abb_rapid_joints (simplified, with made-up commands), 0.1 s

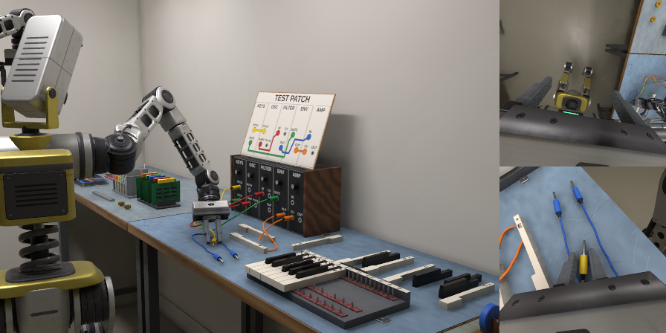R joints 124 31 126 115 0 36 -51, 55 -497 16, -63 12 -77, 18 98 0, 23. L joints 154 2 -111 59 153 -110 57, 342 -4 464, 0 0 -100, 0 -100 0, 110. Torso joints 390. Base. Camera -1471 34 495, 91 -39 -16, -39 -92 0
T_ROB_R: MoveAbsJ [123.9,30.8,126.5,115.1,0.3,36.2,-51.3], v10, fine, tool0;
T_ROB_R: g_MoveTo 23.2;
T_ROB_L: MoveAbsJ [153.6,1.8,-111.0,59.4,153.0,-109.9,56.9], v10, fine, tool0;
T_ROB_L: g_MoveTo 110.0;
Set_torso [389.9];
Set_base [0.0,0.0,0.0];

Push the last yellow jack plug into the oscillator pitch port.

T_ROB_R: MoveAbsJ [123.6,30.3,127.4,113.2,0.6,38.2,-50.7], v100, fine, tool0;
